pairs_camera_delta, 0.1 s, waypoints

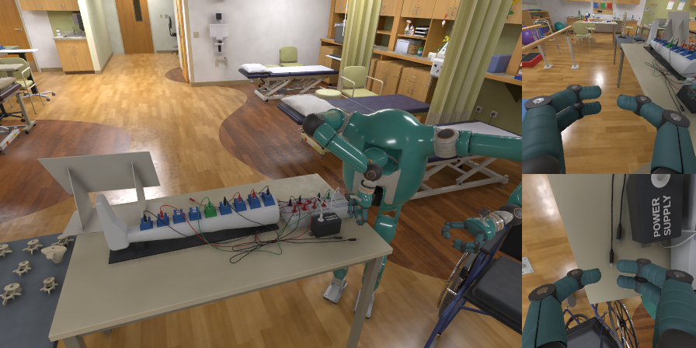R 400 196 1286, -14 87 47, -17 -49 86, 19, tips 0 -18 130, 12 17 131, -12 17 131. L 611 217 983, -93 35 -9, -26 -47 84, 19, tips 0 19 130, 12 -17 130, -12 -17 130. Base. Camera 912, 2 -87 -49

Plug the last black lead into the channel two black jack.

R: position x=+29 y=+61 z=+45 rotation rx=+1.1 ry=+14.6 rz=-0.9 grip=+1 thumb thumb_x=+0 thumb_y=+0 thumb_z=+0 index index_x=+0 index_y=+1 index_z=-1 middle middle_x=+0 middle_y=+0 middle_z=+0 | L: position x=-1 y=+0 z=+1 grip=-1 thumb thumb_x=+0 thumb_y=+1 thumb_z=+0 index index_x=+0 index_y=+0 index_z=+0 middle middle_x=+0 middle_y=+0 middle_z=+0 | base forward=+0 left=+0 turn_left=+0.0
